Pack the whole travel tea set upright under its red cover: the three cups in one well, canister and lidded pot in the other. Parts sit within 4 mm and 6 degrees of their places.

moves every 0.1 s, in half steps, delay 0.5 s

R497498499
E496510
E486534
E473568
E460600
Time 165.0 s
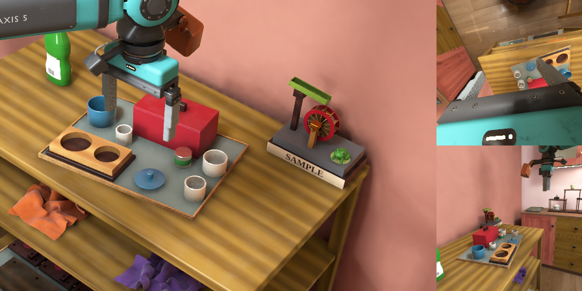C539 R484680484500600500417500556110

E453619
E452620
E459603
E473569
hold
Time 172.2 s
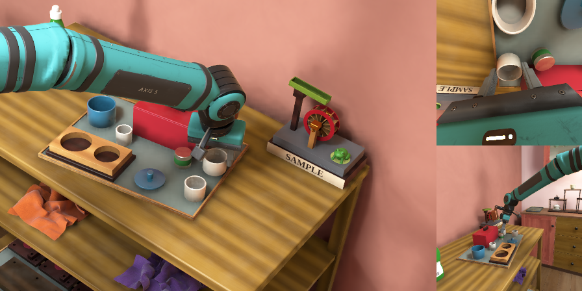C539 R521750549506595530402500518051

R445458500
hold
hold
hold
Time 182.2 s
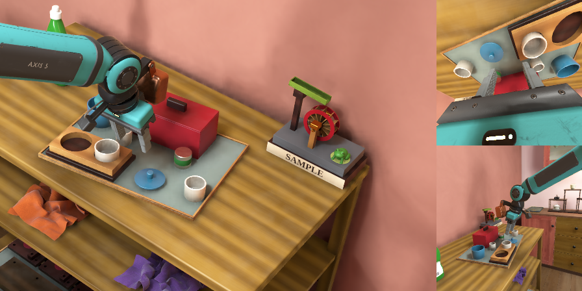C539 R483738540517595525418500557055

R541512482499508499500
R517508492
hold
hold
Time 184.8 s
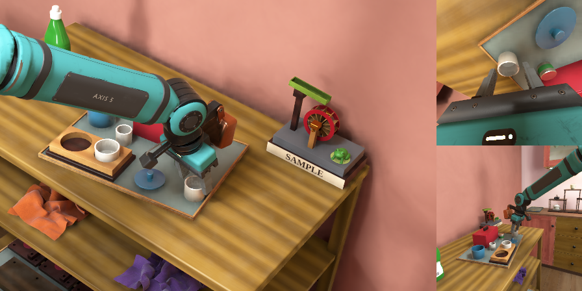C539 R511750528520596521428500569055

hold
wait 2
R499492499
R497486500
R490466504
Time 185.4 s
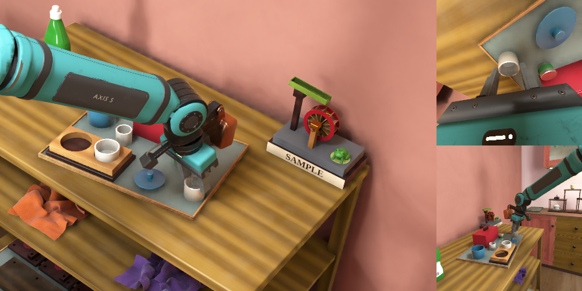C539 R511750528520596521428500569044

R476450509500498500500
R449440522500496500500
R421446534500494500500
R401458544500494500500
R393468547501494501500
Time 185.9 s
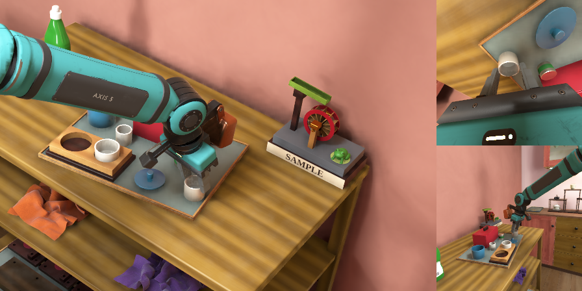C539 R511749528520596521428500569044

R390476548501492501500
R390480547501492501500
R389482546500492500500
R392484546500494500500
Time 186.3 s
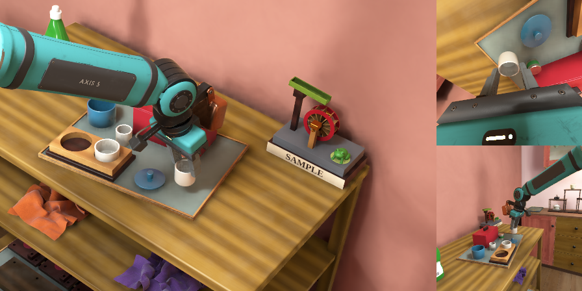C539 R504741532520596521427500568044

R405490539501494502500
R424494533
R451500521501496502500
R473504511
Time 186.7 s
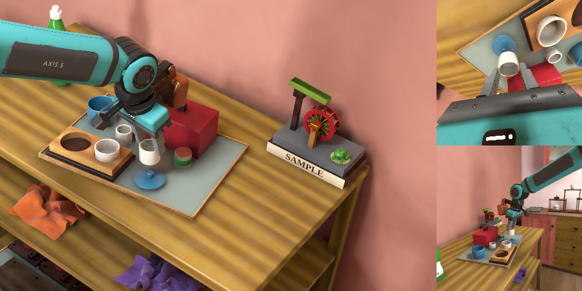C539 R482735541519596522423500564044

R490502503
hold
hold
hold
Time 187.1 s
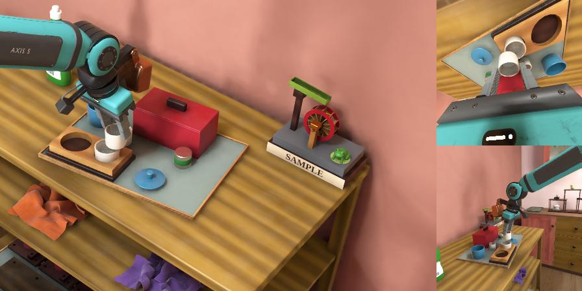C539 R466734549518596523421500562044

hold
hold
R500498497
hold
hold
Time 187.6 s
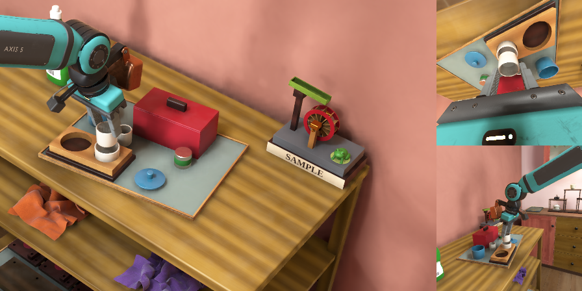C539 R464735550517596523421500561044

hold
R499500498
R499506498
R497512500
R498518501
R500522500
R500526500
R499530498
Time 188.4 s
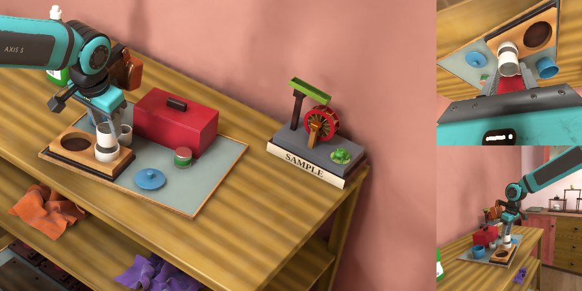C539 R464735549517596523421500561044

R499532498
R499526498
R499516498
R499506498
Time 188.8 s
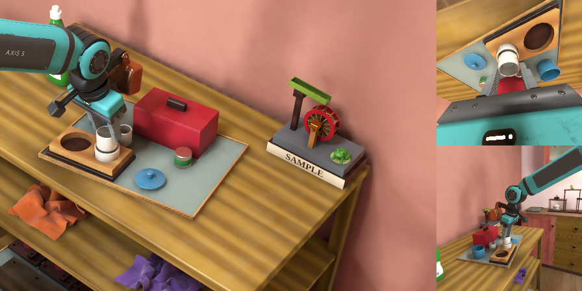C539 R464738550517596523421500561044

hold
hold
hold
R499498498500500500510
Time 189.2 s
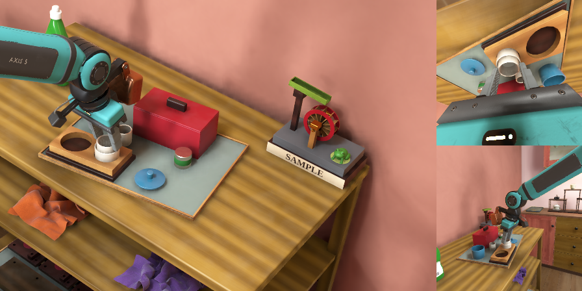C539 R464744550517596523421500561044

R499498498500500500507
hold
R499498498
hold
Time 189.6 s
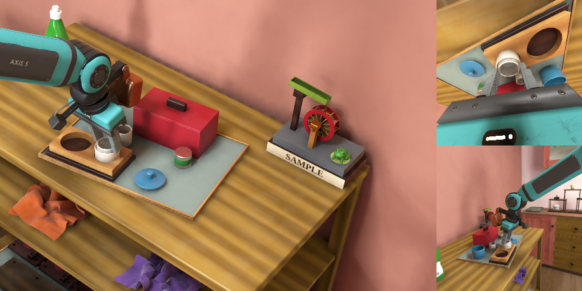C539 R464745550517596523421499561044

R499494498
R499488498
R500474500
R502464506
R508464524
R515474546500498500496
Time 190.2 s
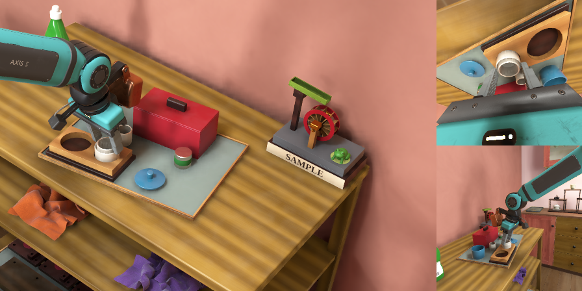C539 R464745549517596523421499561051

R524494567499496498500
R530508578
R527518572500496500500
R521520559
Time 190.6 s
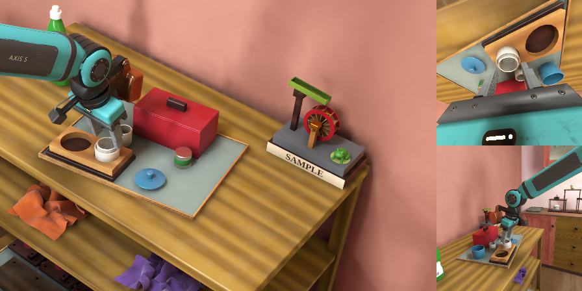C539 R464741550517596523421499561051

R511516534
R505510516
R500504503
hold
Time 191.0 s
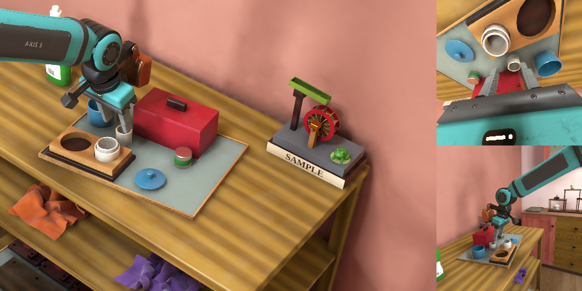C539 R469740562517596523420500560047

hold
hold
R499502498
R499508498
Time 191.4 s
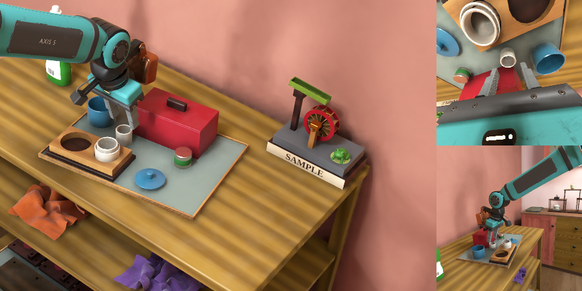C539 R471744568517596523419500559047

R499522498500498497500
R500530497
R499528498
R499518498
hold
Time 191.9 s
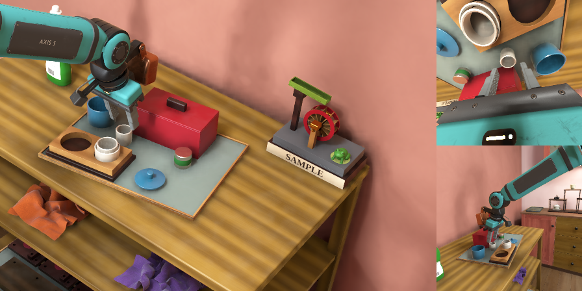C539 R471744568517596523419500559047

hold
hold
R500498500500500500484
hold
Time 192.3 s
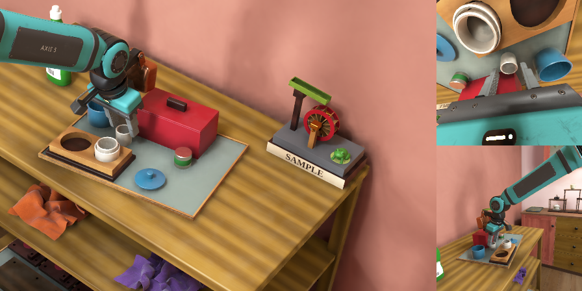C539 R471749568518596524419501558047

hold
hold
hold
hold
R500494497
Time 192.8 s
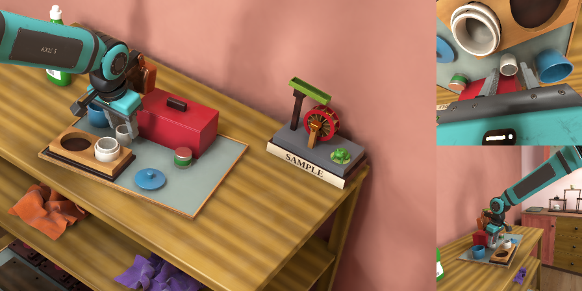C539 R471750568518596524419501558045

R499486498
R499466498
R498442497
R494420485
R488412467500502500500
R478428442501504502500
R470452421
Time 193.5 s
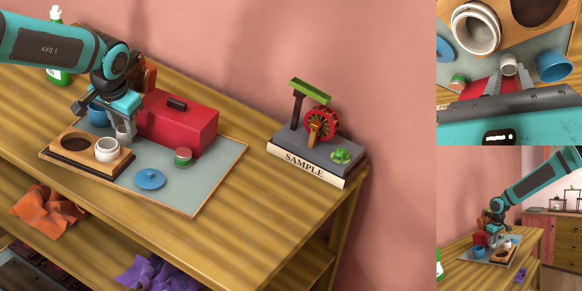C539 R471750568518596524419501558035

R469480416500504500500
R473496426500504500500
R483504453
R491506474
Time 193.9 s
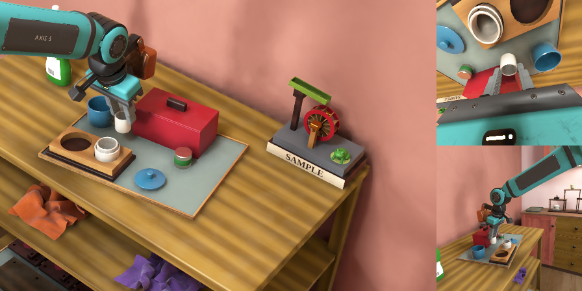C539 R470738566518596524419501558035

hold
hold
R499498498
hold
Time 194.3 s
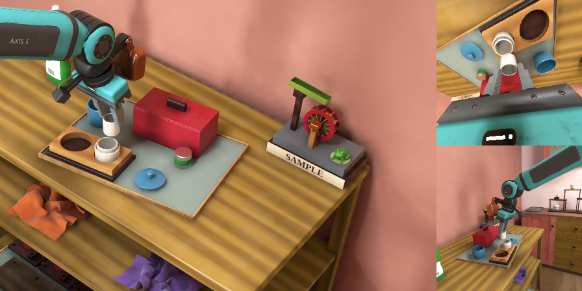C539 R465732551518595524420500561035

hold
R497502500
R497506500
R497512500
R499518498
R499522498
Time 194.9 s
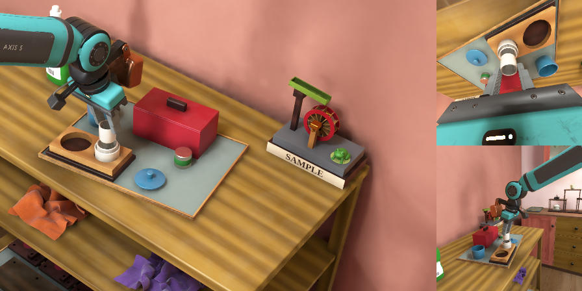C539 R464733549518596524421500561035

R499526498
R500530500
R499532498
R499528498
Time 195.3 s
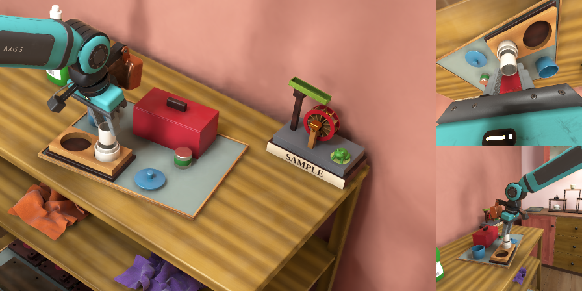C539 R464735549518595524421500561035

R499518498
hold
hold
hold
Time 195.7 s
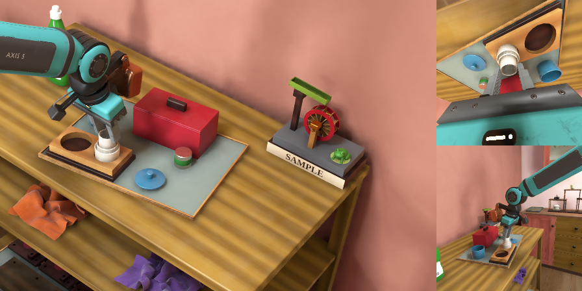C539 R464740549518595524421500561035

R499500498498500501510
R499500498500500500507
hold
hold
R498494501
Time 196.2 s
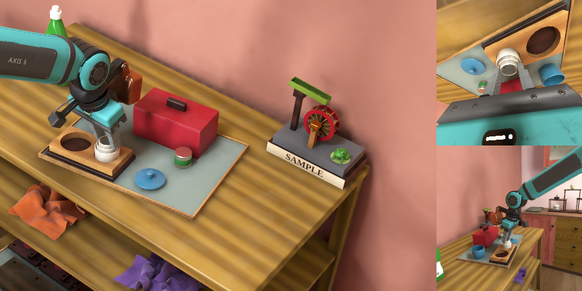C539 R464744549518595524421500561035

R498490501
R498480504
R498468507
R493462528500502500500
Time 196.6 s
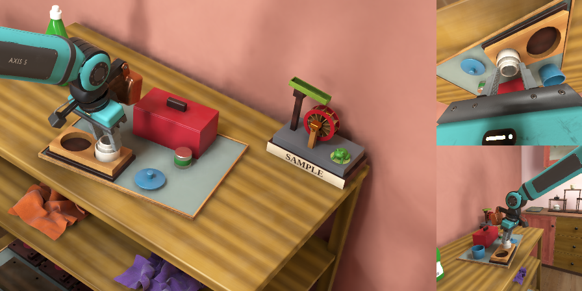C539 R464744549518596524421500561042

R487468555
R479482584498502501534
R476494602
R475502608500502500500
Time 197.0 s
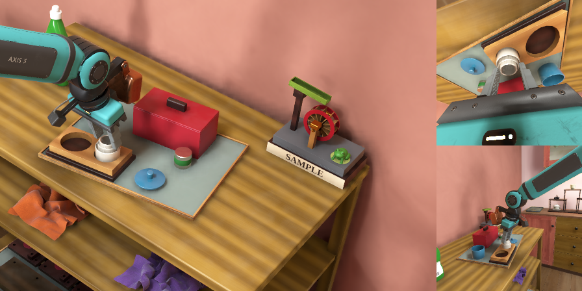C539 R464743550518595524421500561042

R475506608
R476510598502502499500
R479512583
R485512558
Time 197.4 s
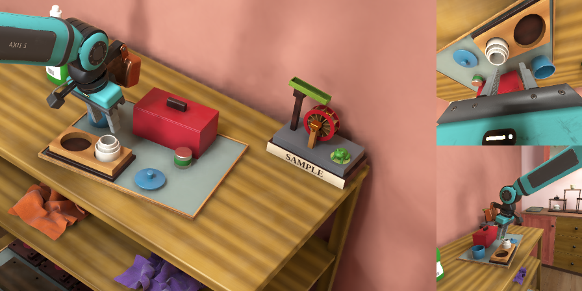C539 R462737558518596523421500562042

R494508533
R497506513
hold
hold
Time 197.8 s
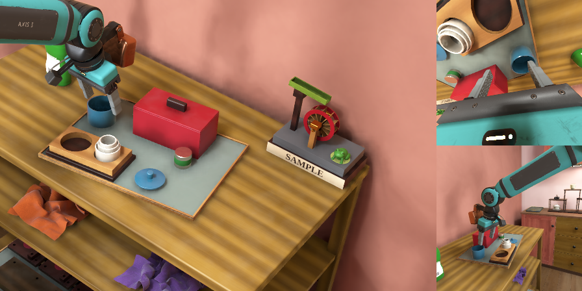C539 R458739578518596522422500562076

hold
R500500497
R500504497
R500514497
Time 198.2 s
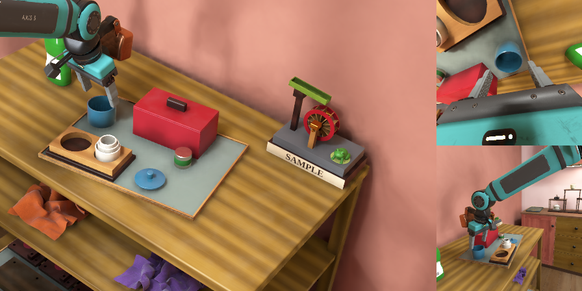C539 R456741586519596523422500563076

R500524497
R500530497
R500530497
R499522498
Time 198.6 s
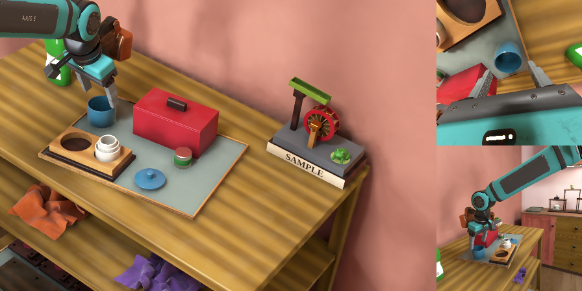C539 R456741586519596523422500563076

R500512500
R500504500
hold
R499498498500502500484
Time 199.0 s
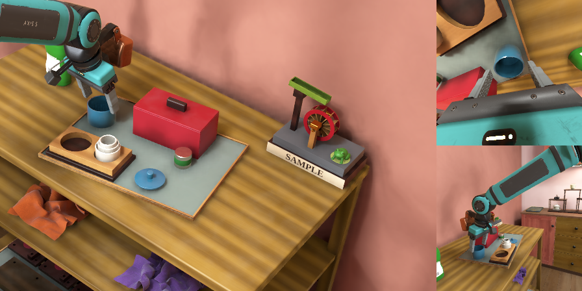C539 R456746586519596523422500563076

hold
hold
hold
hold
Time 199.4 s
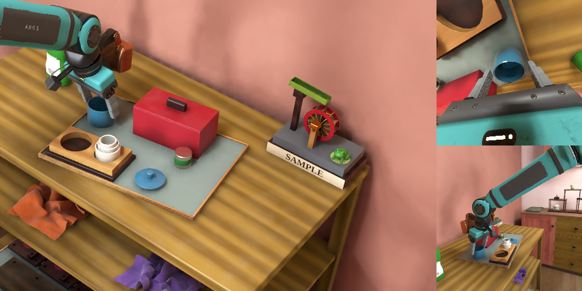C539 R456749586519596523422500563076

hold
R500492497
R500484497
R497464490500502500500
R492448478500504500500
R481442448500510500500
R472450419500516500500
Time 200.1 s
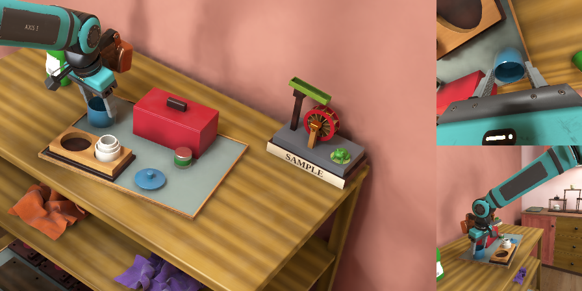C539 R456749586519596523423500563064

R464468399500520500500
R461482392500520500500
R466494402500518500500
R470500418500514500500
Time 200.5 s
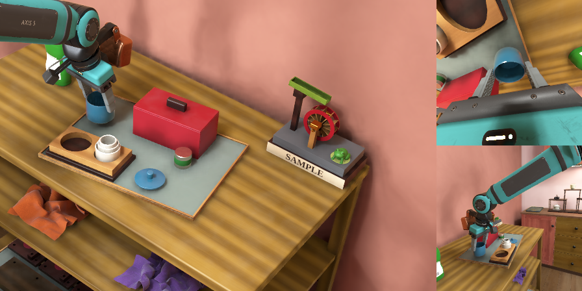C539 R455743584519596522424500565064

R482504448500510500500
R490506472
R496504489
hold
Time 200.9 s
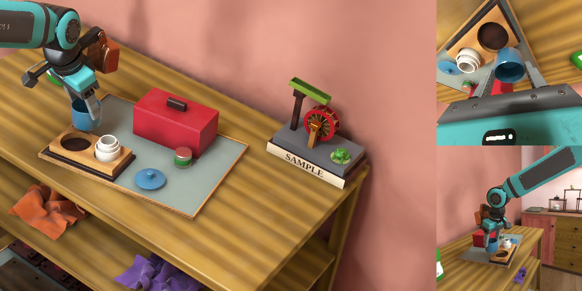C539 R449738566522596520432500573064

hold
hold
R500500500
R501506498
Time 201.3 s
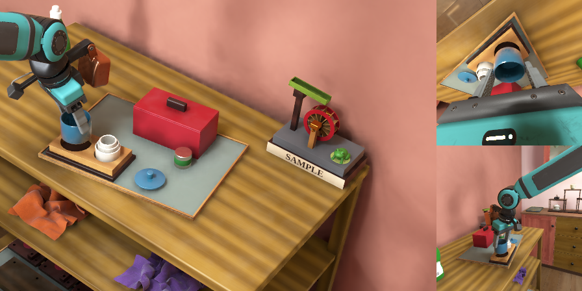C539 R446739557523596519436500577064

R500512497
R500518497
R498522499
R498526499
R498522499
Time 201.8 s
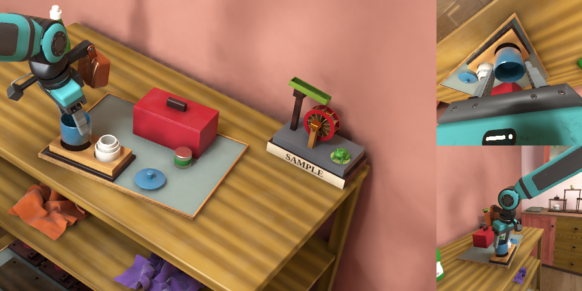C539 R446739557523596519436500577064

R498516499
hold
hold
hold
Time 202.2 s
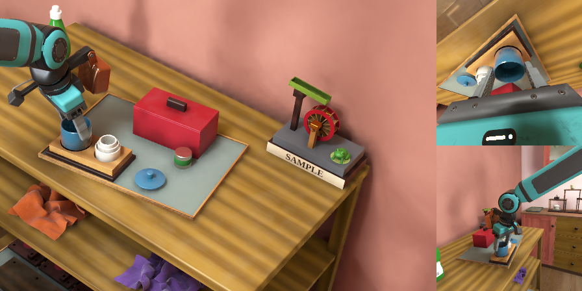C539 R446743557523596519436500577064

R500498497500500500510
R500498497500500500507
hold
R500494500
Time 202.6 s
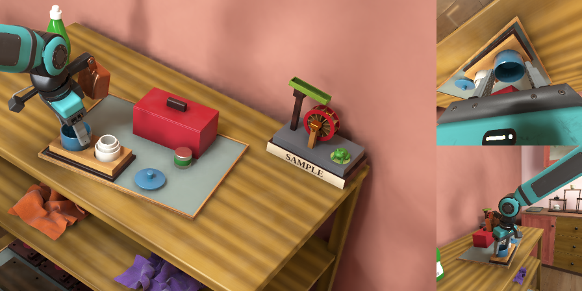C539 R446746557523596519436500577064

R500486500
R501468498499500502500
R508452496497500503500
R535444495495500506500
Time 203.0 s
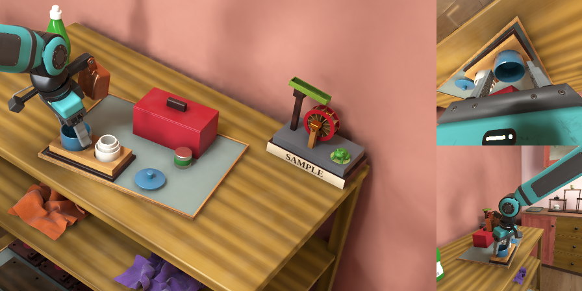C539 R446746557523596519436500577071

R566448493492498509477
R596462491491496511500
R611476489490496512500
R620488489488496511500
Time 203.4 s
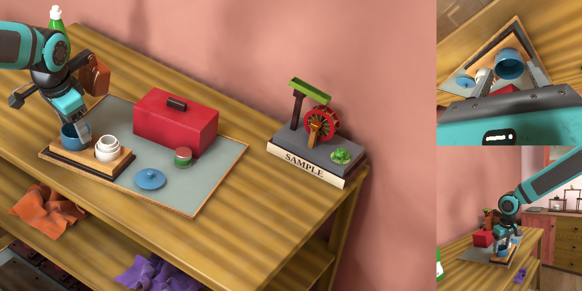C539 R446743557522596519436500577071

R621494488488496511500
R622498488488496511500
R621500487489498512500
R618506488489498512500
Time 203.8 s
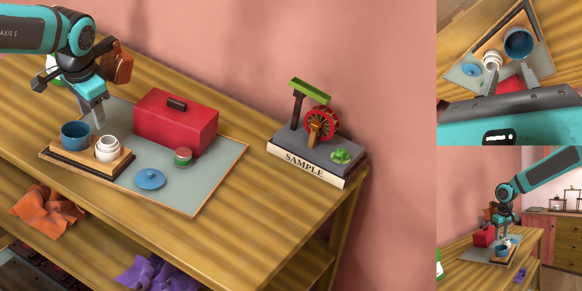C539 R458735556516598514435500576048

R613514489491498510500
R596524490490496508500
R572532493492496506500
R541528494
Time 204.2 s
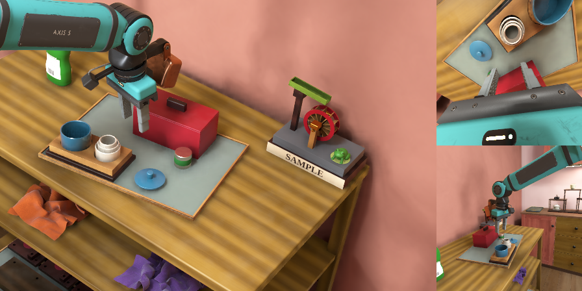C539 R481734554508599507433500574048

R517520497497500503500
hold
R497502500
hold
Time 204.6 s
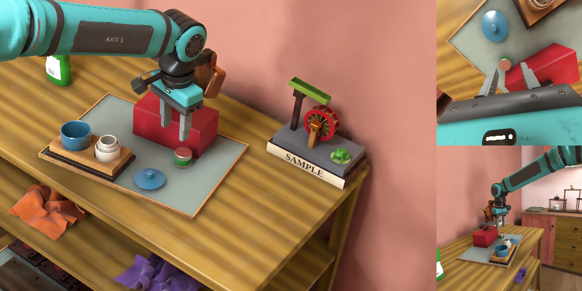C539 R500737553501600502432500573048

hold
hold
hold
hold
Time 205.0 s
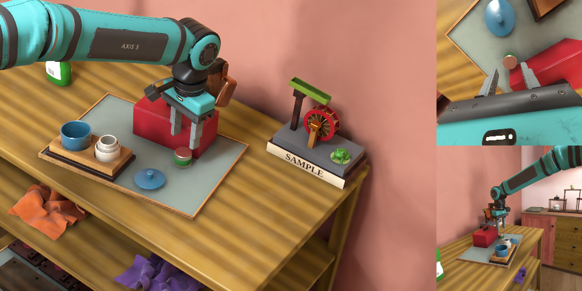C539 R504741552499600500431500573048

hold
R497496500
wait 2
R497500500
R497506500501500499500
R497518500
R497528500
R497536500
R497534500
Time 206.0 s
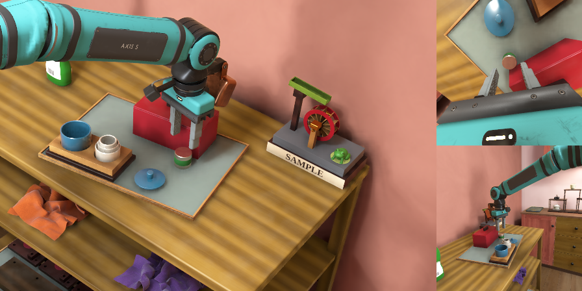C539 R504741552500600500431500573048

R497524500
R499514499
hold
hold
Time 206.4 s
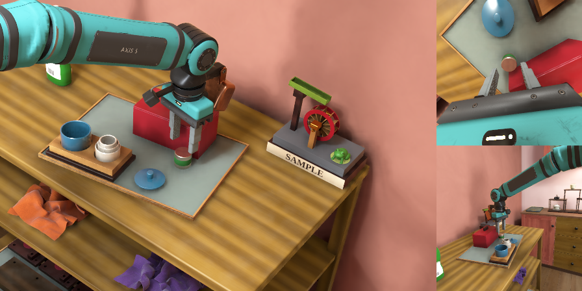C539 R504746552500600500431500573048

hold
R497498500500500500484
hold
hold
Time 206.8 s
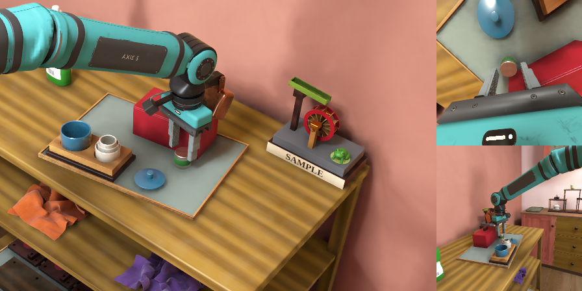C539 R504750553500600500431500573048

hold
hold
R499498499500500500496
hold
hold
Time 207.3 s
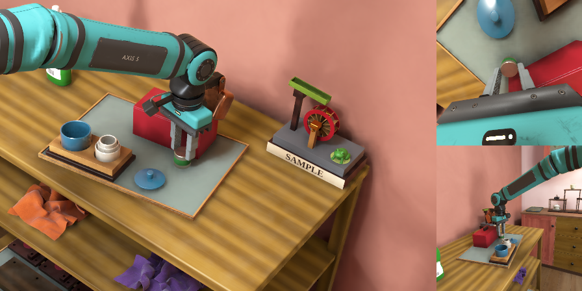C539 R504750553500600500431500573036

R499492499
R497484500
R492464500
R480446501500498497500
R455430504500496497500
R428428506501494499500
R403440509500494500500
R388452508499494501500
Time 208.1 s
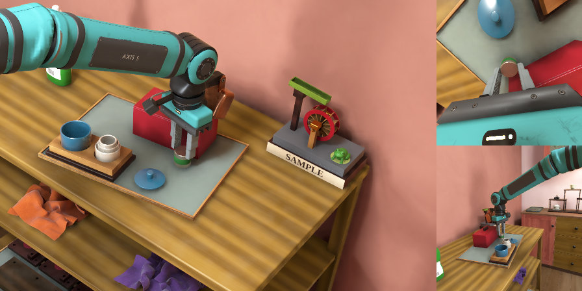C539 R504749553500600500431500573036

R384464508499494501500
R383468509
R381472509501496501500
R381474508501494501500
